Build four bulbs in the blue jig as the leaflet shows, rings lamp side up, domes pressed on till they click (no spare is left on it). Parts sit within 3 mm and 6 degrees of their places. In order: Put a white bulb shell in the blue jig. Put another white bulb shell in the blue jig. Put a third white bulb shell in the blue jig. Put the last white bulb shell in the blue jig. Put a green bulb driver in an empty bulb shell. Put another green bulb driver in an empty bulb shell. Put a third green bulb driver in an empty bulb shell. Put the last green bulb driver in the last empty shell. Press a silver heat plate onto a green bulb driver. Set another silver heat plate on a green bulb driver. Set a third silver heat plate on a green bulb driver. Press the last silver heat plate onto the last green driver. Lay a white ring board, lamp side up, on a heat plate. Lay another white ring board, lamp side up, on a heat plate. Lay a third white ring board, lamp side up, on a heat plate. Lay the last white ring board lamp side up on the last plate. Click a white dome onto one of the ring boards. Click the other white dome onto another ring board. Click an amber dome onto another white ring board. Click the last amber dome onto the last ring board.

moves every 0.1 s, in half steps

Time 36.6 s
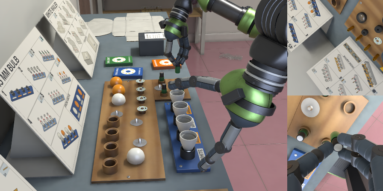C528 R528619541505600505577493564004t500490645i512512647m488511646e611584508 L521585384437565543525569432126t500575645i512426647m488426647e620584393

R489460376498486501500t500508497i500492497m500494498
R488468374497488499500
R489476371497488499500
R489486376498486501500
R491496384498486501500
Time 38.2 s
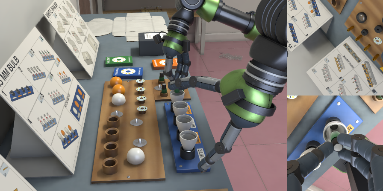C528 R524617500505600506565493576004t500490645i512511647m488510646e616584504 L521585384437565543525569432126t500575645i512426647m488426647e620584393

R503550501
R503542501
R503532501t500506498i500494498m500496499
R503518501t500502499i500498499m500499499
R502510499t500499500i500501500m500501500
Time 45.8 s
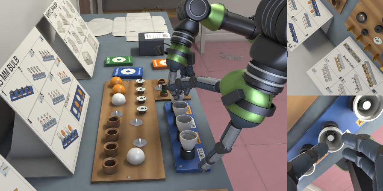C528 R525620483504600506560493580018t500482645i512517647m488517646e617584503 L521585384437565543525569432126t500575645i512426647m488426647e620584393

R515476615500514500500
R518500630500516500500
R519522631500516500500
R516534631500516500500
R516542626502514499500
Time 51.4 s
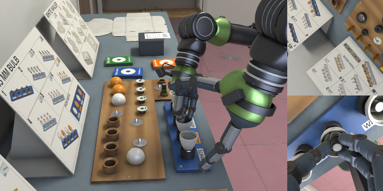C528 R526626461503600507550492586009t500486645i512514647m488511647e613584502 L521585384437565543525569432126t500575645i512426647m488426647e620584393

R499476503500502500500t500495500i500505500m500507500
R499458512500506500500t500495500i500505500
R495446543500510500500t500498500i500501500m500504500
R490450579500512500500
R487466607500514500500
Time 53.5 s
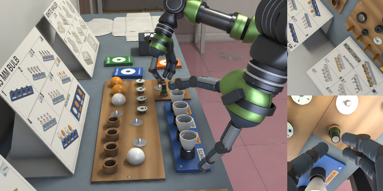C528 R516628529505600504573493568018t500482645i512517647m488517647e606583508 L521585384437565543525569432126t500575645i512426647m488426647e620584393

hold
R500518500
R501534497
R501540497
R502530499501500502500t500504500i500496500m500496500
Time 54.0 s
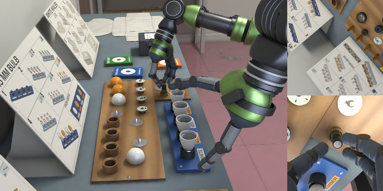C528 R515633529505600504573493568018t500482645i512517647m488517647e606583508 L521585384437565543525569432126t500575645i512426647m488426647e620584393

R502516499i500495500m500495500
R502508499t500504500i500495500m500495500
Rt500505500i500495500m500495500
Ri500495500m500495500
Rt500502500i500495500m500494500
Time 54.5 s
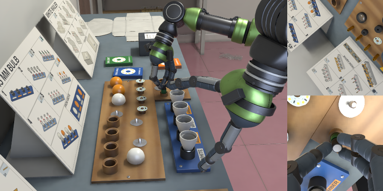C528 R515635529505600504574493567006t500488646i512511647m488511647e606583508 L521585384437565543525569432126t500575645i512426647m488426647e620584393

R503496501t500502499i500498499m500498499
R503476501500498500500t500505498i500496498m500496498
R503452496500496500500t500509496i500495497m500495497
R504424478500492500500m500494497
R508408453500490500500t500509496i500494497m500493497
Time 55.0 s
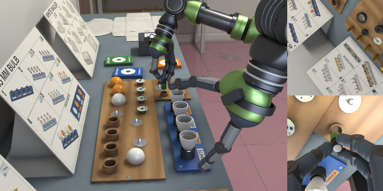C528 R516628528505600505572493569004t500489645i512510646m488510647e606583508 L521585384437565543525569432126t500575645i512426647m488426647e620584393

R511412423500486500500t500508497
R514428399500486500500
R516448380499486498500
R517462373499486498500
R518472370500486500500
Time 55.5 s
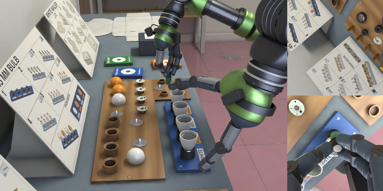C528 R518613504504600506564493577004t500489645i512510646m488510647e608583505 L521585384437565543525569432126t500575645i512426647m488426647e620584393

R520480369500486500500
R519488368498486501500
R519492368497488499500
R519496368497488499500
R517500369498486501500
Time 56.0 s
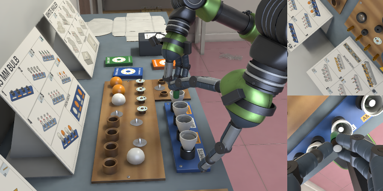C528 R522611478504600506557492582004t500489645i512510646m488510647e609583502 L521585384437565543525569432126t500575645i512426647m488426647e620584393

R517504369498486501500
R519508368498486501500
R519510372498486501500
R517512382498488501500
R513514406500488500500
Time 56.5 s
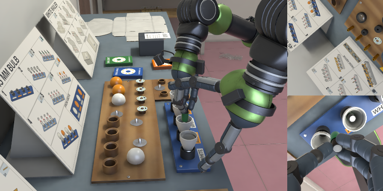C528 R526613447503600507547493588004t500489645i512510646m488510647e606583497 L521585384437565543525569432126t500575645i512426647m488426647e620584393

R510514430497490499500
R507512461
hold
hold
hold
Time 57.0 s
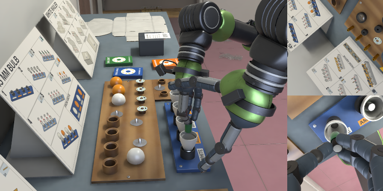C528 R526615440503600506544493590004t500489645i512510646m488510647e604582495 L521585384437565543525569432126t500575645i512426647m488426647e620584393

hold
hold
R502516504
R504532504
R504548504
R504552504
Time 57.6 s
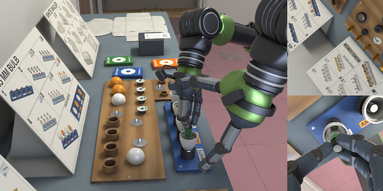C528 R527619440503600506544493590004t500489645i512510646m488510647e605583496 L521585384437565543525569432126t500575645i512426647m488426647e620584393

R502542504
R501530502t500506498i500495499m500494498
R502516499t500502499i500498499m500498499
Rt500499500i500501500m500501500
R503502501t500498500i500502500m500502500
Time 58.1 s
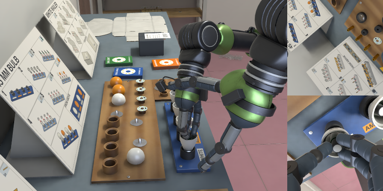C528 R527626441503600506544493590006t500488645i512511646m488511647e606583496 L521585384437565543525569432126t500575645i512426647m488426647e620584393

Rt500498500i500503500m500503500
R501498502m500502500
R501492502t500498500m500502500
R499476503500502500500i500502500
R490460507m500502500
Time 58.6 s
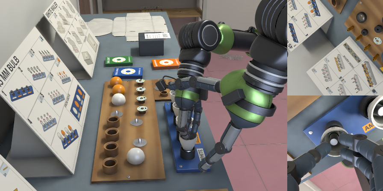C528 R527626441503600506544493590010t500486645i512513646m488513647e606583496 L521585384437565543525569432126t500575645i512426647m488426647e620584393

R460468522500506500500
R428490540500508500500t500499500i500501500
R406518554500508500500
R401538556499508503500
R404552555499508503500
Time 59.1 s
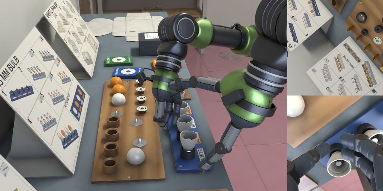C528 R512624449504600505548493587013t500484645i512515646m488515647e597581494 L521585384437565543525569432126t500575645i512426647m488426647e620584393

R413554550499508503500
R431546541501508502500
R451534531501506502500
R473520518
hold
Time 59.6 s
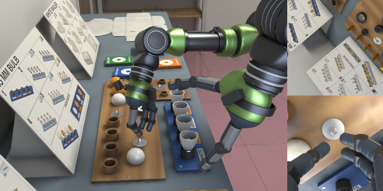C528 R497634457503600505553494585013t500484645i512515646m488515647e587578494 L521585384437565543525569432126t500575645i512426647m488426647e620584393

hold
hold
hold
R503520501
R502540499
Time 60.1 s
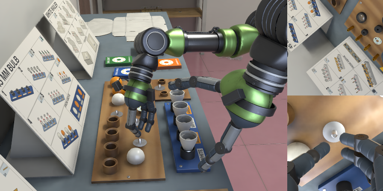C528 R497635457503600505553494585013t500484645i512515646m488515647e587578494 L521585384437565543525569432126t500575645i512426647m488426647e620584393

R504544498
R502532499t500503500i500496500m500495500
R503518501t500504500
R503510501i500495500m500495500
Rt500504501i500495500m500494500
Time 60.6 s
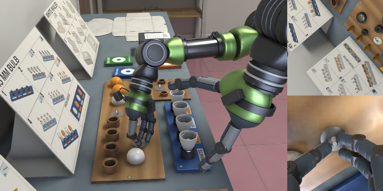C528 R497642457503600505553494585006t500487645i512511647m488511647e587578494 L521585384437565543525569432126t500575645i512426647m488426647e620584393

Rt500504501i500495500m500495500
Rt500504501i500501500m500494500
R503498501t500502499i500497499m500499499
R506480499t500504497i500494497m500497498
R517456494500496500500t500506496i500490496m500496497
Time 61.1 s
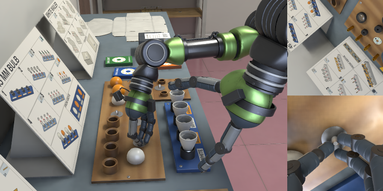C528 R497641456503600505553494585001t500490646i512512647m488505646e587578494 L521585384437565543525569432126t500575645i512426647m488426647e620584393

R541430479498494501500
R570418465500492500500t500507498m500497499
R591418454500492500500t500506498i500491497
R604426448500492500500
R607438446499492498500i500490496
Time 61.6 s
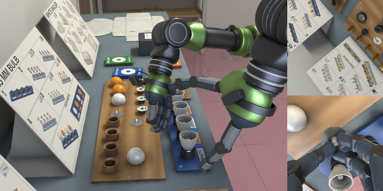C528 R511625449502600505548495587000t500491645i512511647m488502645e598581495 L521585384437565543525569432126t500575645i512426647m488426647e620584393

R604452448499492498500
R586478457499492498500
R563500469
R534508483
R514504493500498500500
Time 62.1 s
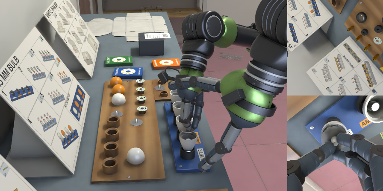C528 R528620440502600505544495590000t500491645i512510647m488502645e607583497 L521585384437565543525569432126t500575645i512426647m488426647e620584393

hold
R503500501
hold
R503502501
R501510502504500498500
R501520502509500496500
